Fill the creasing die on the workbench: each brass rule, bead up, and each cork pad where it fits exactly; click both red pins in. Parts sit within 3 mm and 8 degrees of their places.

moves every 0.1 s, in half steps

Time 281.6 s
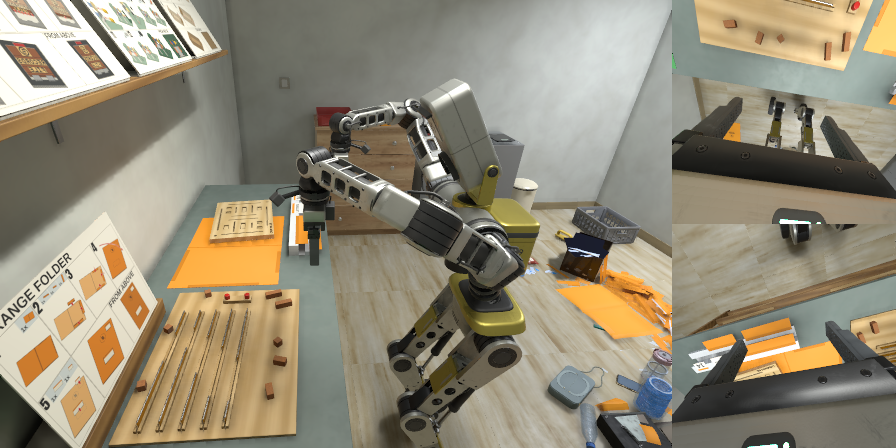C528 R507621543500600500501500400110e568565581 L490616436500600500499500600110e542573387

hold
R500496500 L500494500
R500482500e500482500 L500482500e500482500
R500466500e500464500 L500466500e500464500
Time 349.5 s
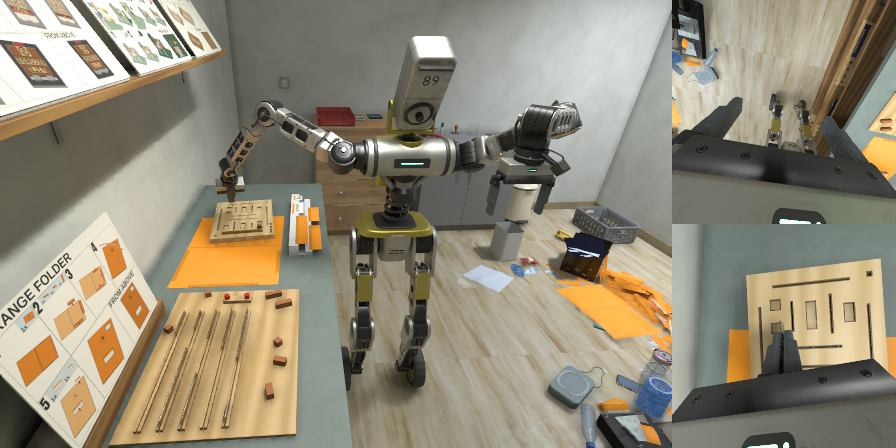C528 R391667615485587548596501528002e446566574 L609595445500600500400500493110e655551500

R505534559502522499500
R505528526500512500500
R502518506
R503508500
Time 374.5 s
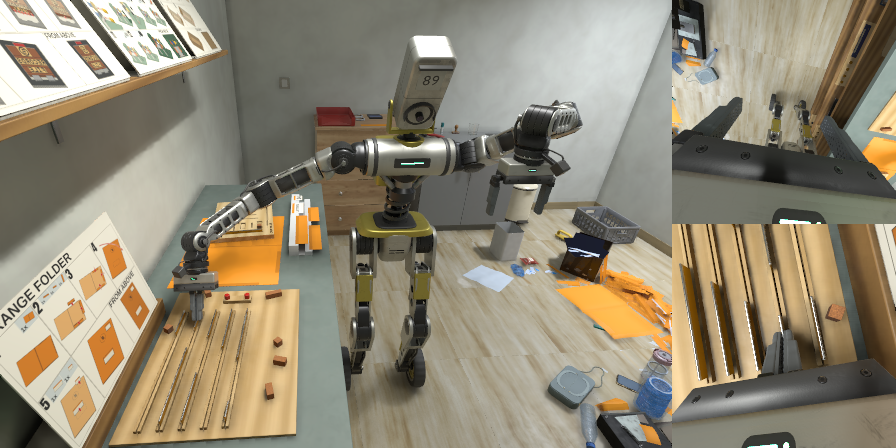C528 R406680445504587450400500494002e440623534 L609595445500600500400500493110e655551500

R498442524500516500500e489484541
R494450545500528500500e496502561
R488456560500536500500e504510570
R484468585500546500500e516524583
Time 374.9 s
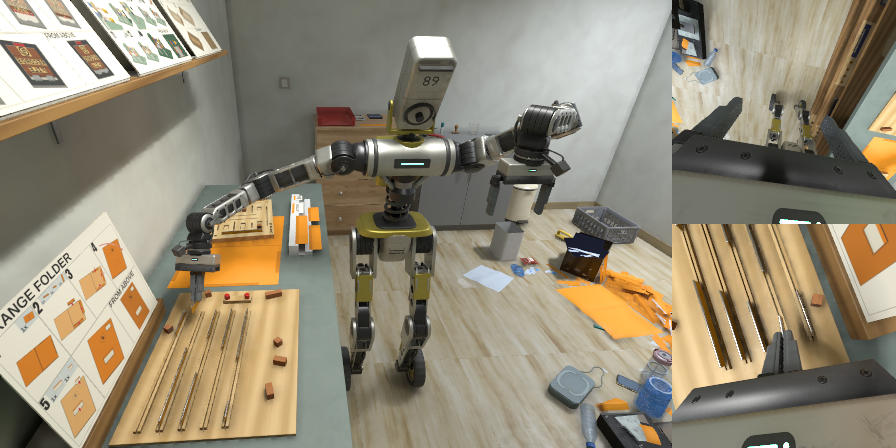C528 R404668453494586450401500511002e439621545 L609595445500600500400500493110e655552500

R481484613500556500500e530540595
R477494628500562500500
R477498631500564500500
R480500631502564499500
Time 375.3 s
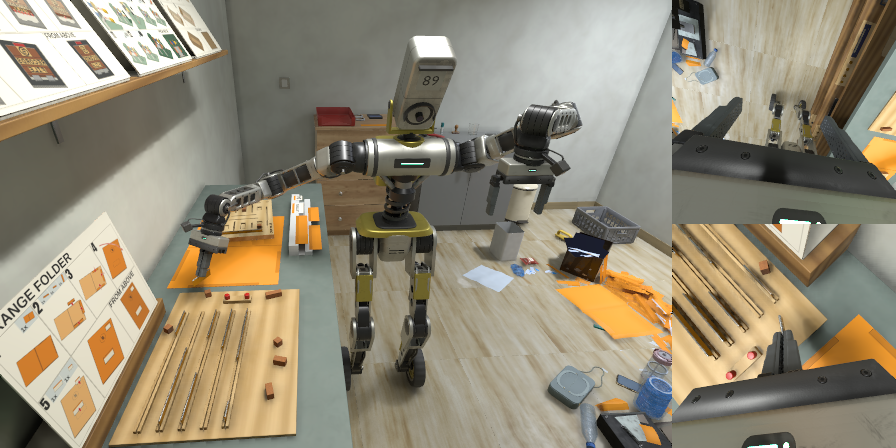C528 R400666478474586456414500552002e447630566 L609595445500600500400500493110e655551500

R484502631502564499500
R487504631502562499500
R488504633500562500500
R492504634500562500500
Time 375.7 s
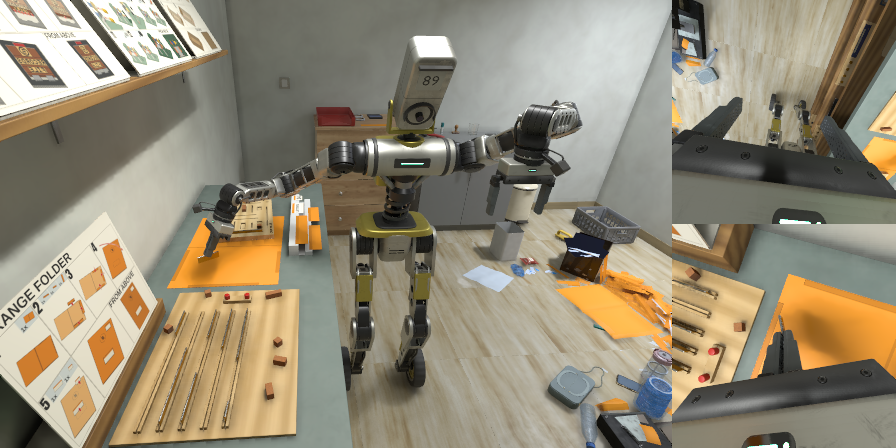C528 R397665506458586472446500584002e459635580 L609595445500600500400500493110e655551500

R495504635502564499500
R497502634502564499500
R499502634502562499500
R503504636500562500500
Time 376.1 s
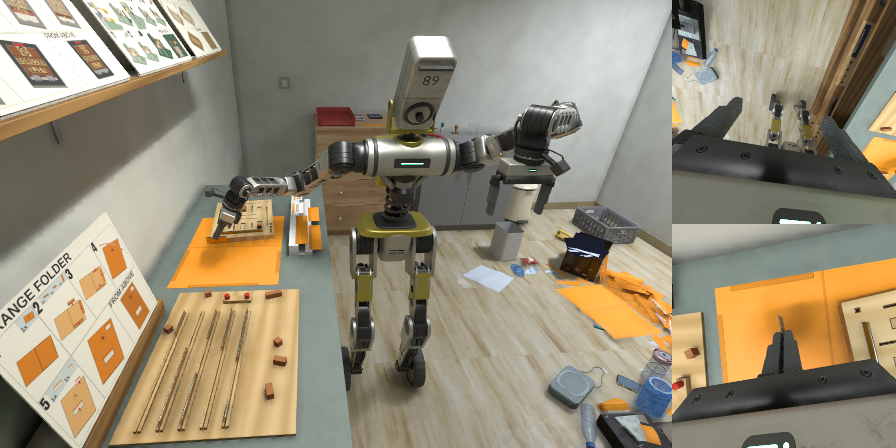C528 R396665535450586494489500599002e470638589 L609595445500600500400500493110e655551500

R506504636500562500500
R511504635502562499500
R512502634502562499500
R515502635502562499500e534494524
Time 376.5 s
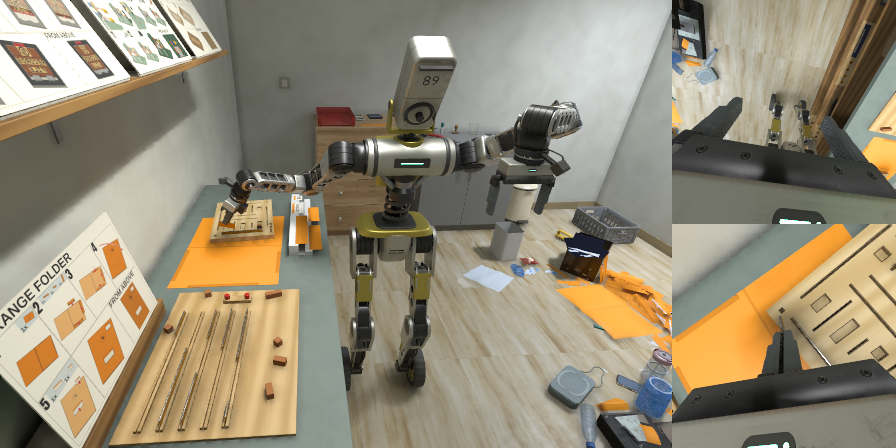C528 R398666563453586517534501594002e480639595 L609595445500600500400500493110e655551500

R517502633500562500500e530490522
R521502633500562500500e525494516
R523500631500562500500
R523500631502560499500
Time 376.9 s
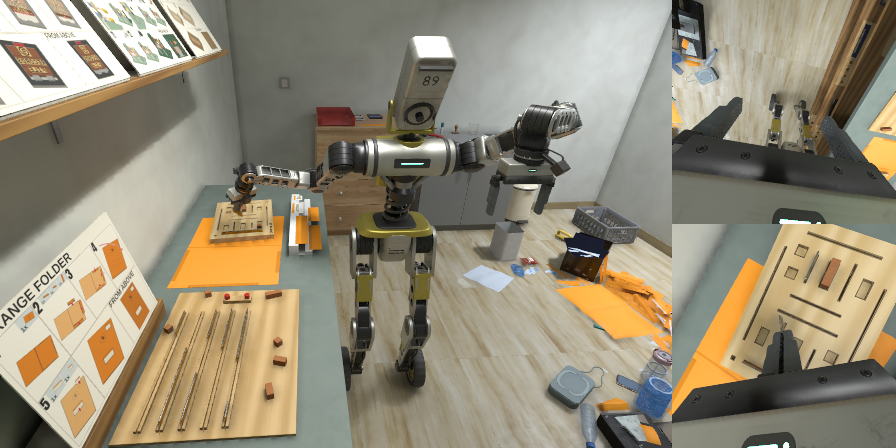C528 R403666592465587536572501569002e486637599 L609595445500600500400500493110e655552500

R524502630502560499500
R525506625500560500500
R525512615500556500500
R519524584502544499500
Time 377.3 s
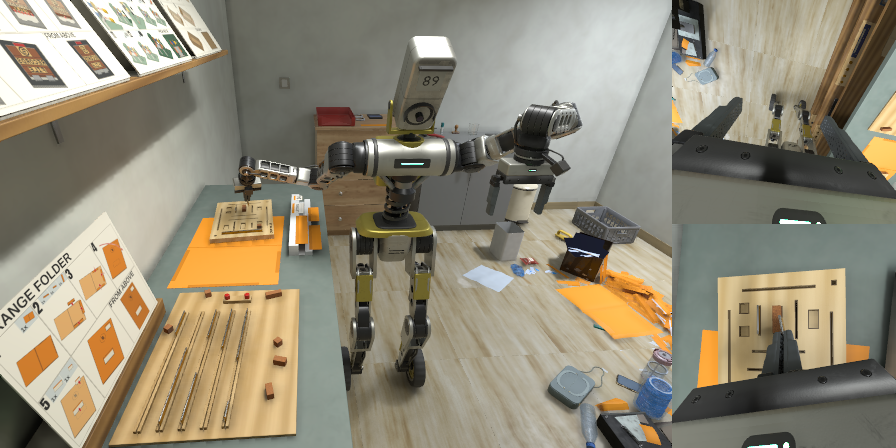C528 R408667619484587547595500531002e487635601 L609595445500600500400500493110e655552500

R511532550503530500500
R503526520501514502500e494512489
R501514504500504500500
R500506500
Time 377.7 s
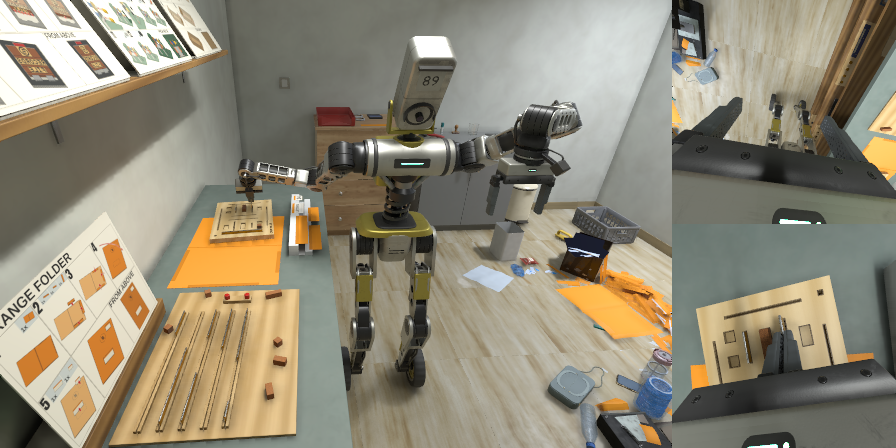C528 R409672626491587549598500518002e486637599 L609595445500600500400500493110e655552500

hold
hold
hold
R500508497492500499500
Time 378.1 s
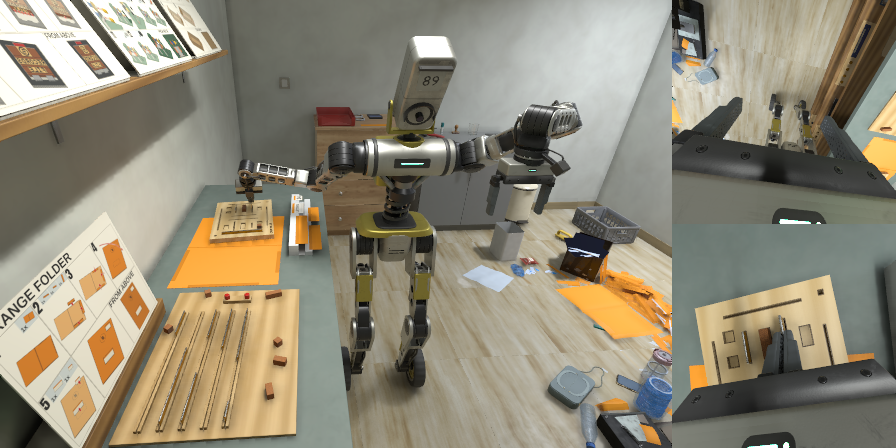C528 R409673626491587549598500518002e486637599 L609595445500600500400500493110e655552500

R499516496483500498500
R498518497486500498500
R497516500492500499500
R500512500
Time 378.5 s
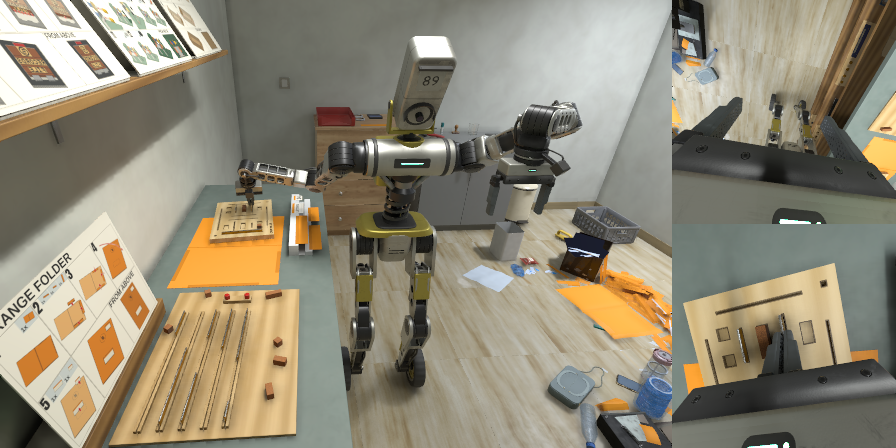C528 R409677625493591540598500518002e485637599 L609595445500600500400500493110e655552500

R501508502
R503504500
R506506501
R510506503
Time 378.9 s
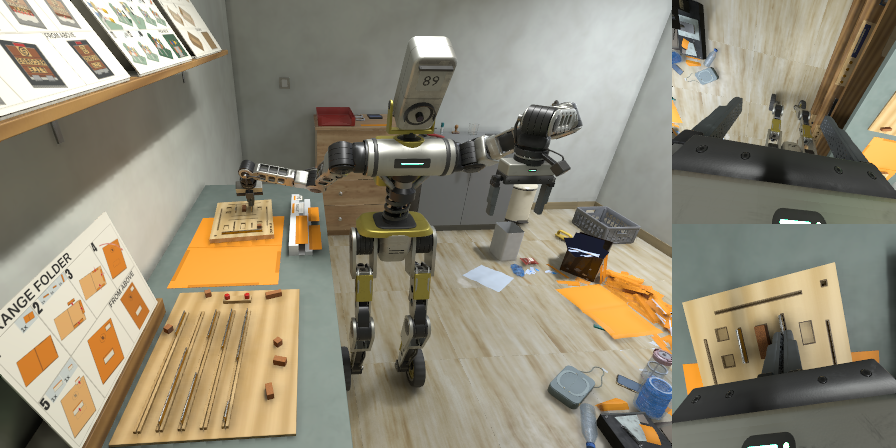C528 R410677625492591541598501518002e485637599 L609595445500600500400500493110e655552500

hold
R504506505
R499502508
R496502508502500499500
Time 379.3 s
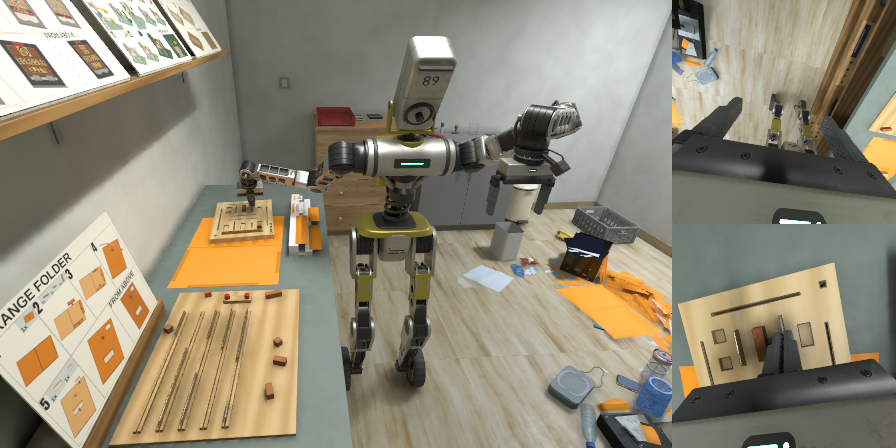C528 R410678626492591540598500518002e486637599 L609595445500600500400500493110e655552500

R496502505506500501500
R497506502511500501500
R498510501514500502500
R500512500511500501500
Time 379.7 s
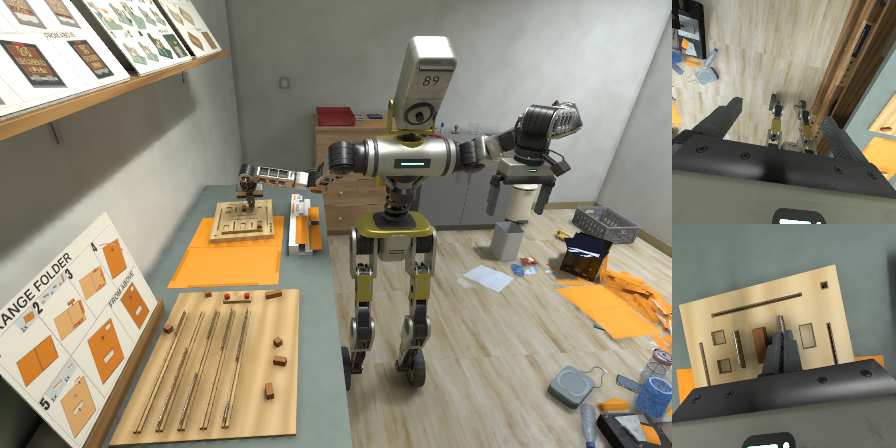C528 R409679626492589546598500518002e486638598 L609595445500600500400500493110e655552500

R502514499508500501500
R500508500504500502500e504498502
R500504500
hold
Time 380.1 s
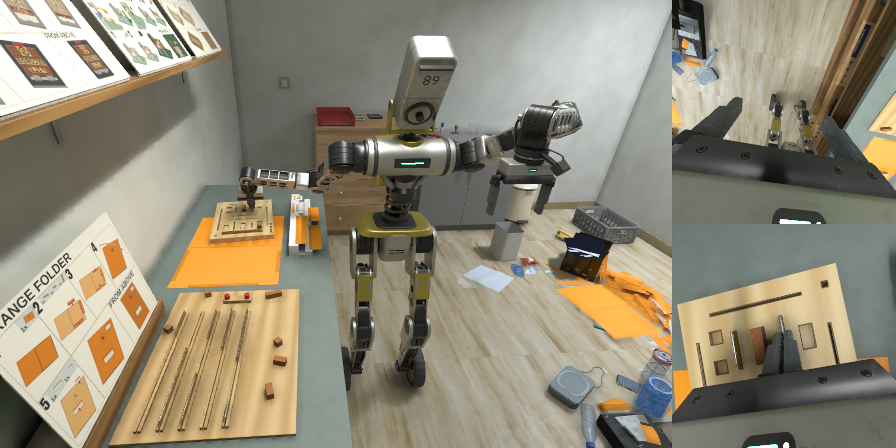C528 R410681626491587549598500518002e487638598 L609595445500600500400500493110e655551500

hold
R500502500500500500512
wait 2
R499500498
R499496498
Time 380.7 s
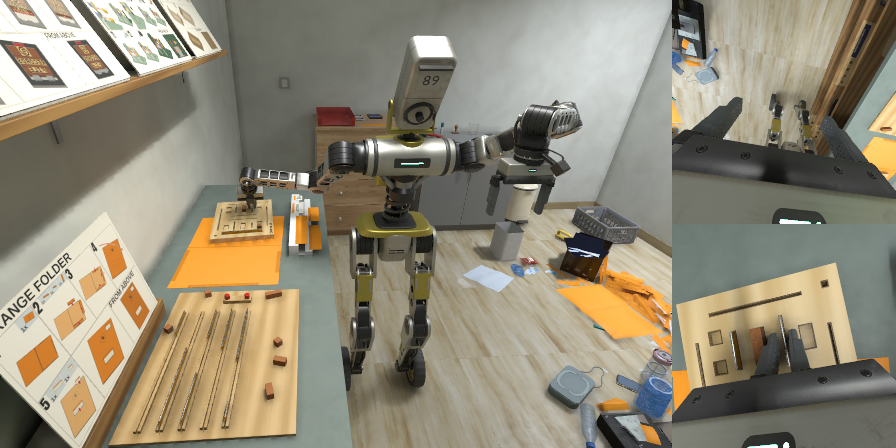C528 R410681626491587549598500518014e487638598 L609595445500600500400500493110e655551500

R500476497
R499454488500496500500
R496448452499480498500
R493454409497462500500
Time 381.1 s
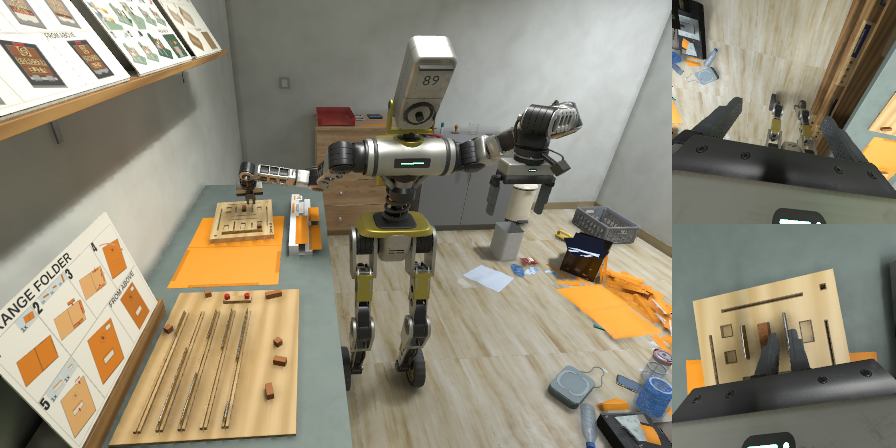C528 R409673622488587548597500524014e487636600 L609595445500600500400500493110e655551500

R494472381496454498500
R493488369496450498500e500514490
R492498365495450496500e492518483
R494502361495450496506
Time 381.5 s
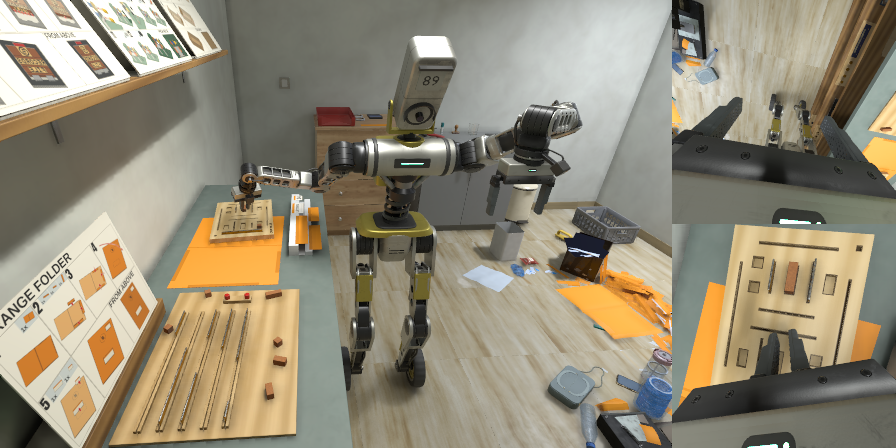C528 R408669595473588539583500556014e488638599 L609595445500600500400500493110e655551500

R494502361496450495500
R494502361496450495506
R495502362496450495500
R495502362498448497500
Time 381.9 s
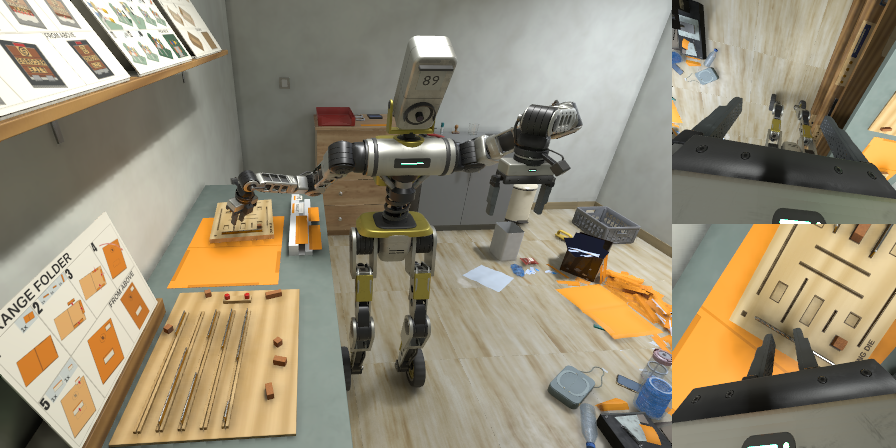C528 R407669565464590525557499582027e481640594 L609595445500600500400500493110e655551500

R495500362498450497500
R498500363496450495500
R498500363496450495500
R498500363496450495500
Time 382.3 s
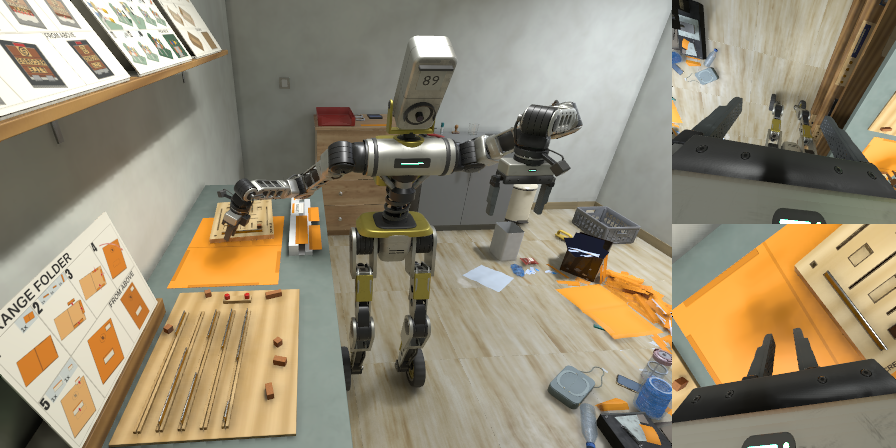C528 R406670536460591510523499597027e469640586 L609595445500600500400500493110e655551500

R498502363499450496500
R498502363499450496500
R498500363499450496500
R499500364499450496500
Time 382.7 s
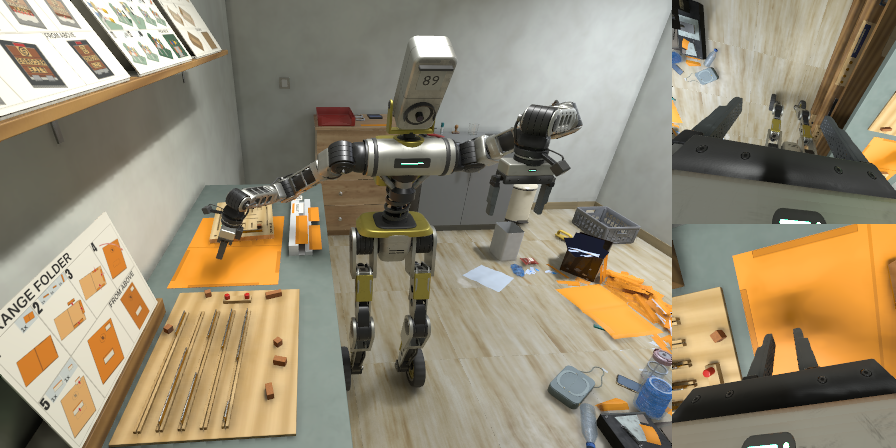C528 R405670506463593495485499599027e455637573 L609595445500600500400500493110e655551500

R500504369499452496500
R502510378499454496500
R501520409500464497500
R500528444500476497500
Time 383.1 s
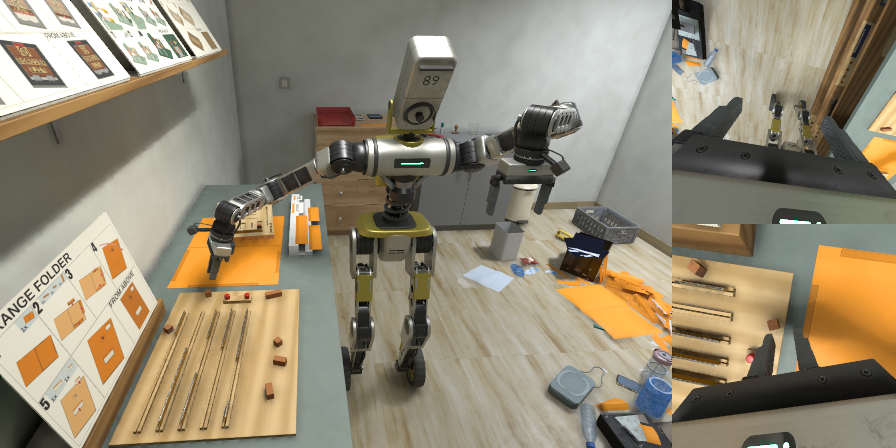C528 R406672481469594485455499589027e445631557 L609595445500600500400500493110e655551500

R501524474499488498500
R501514492
R500506500
R500504503
